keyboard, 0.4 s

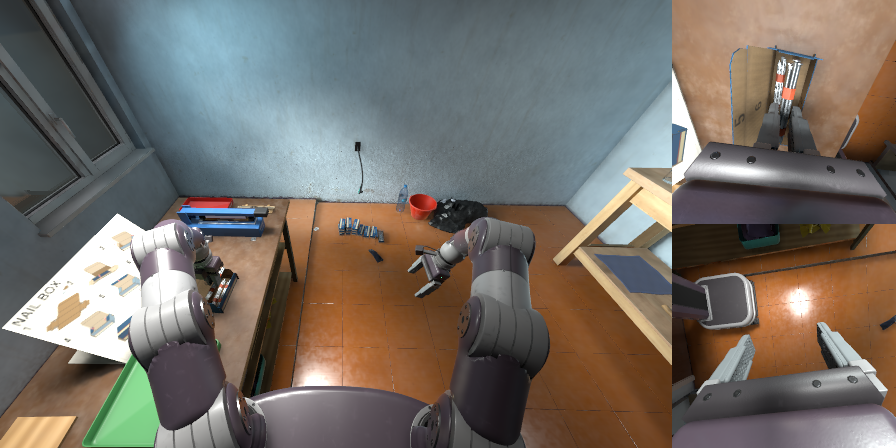R 282 733 472, -42 91 -1, -3 0 100, 88. L -441 755 490, -4 100 1, 100 4 -8, 17. Base. Camera 850, 0 69 72, 100 0 0

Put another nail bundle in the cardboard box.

L> d1 f12 s1 x6
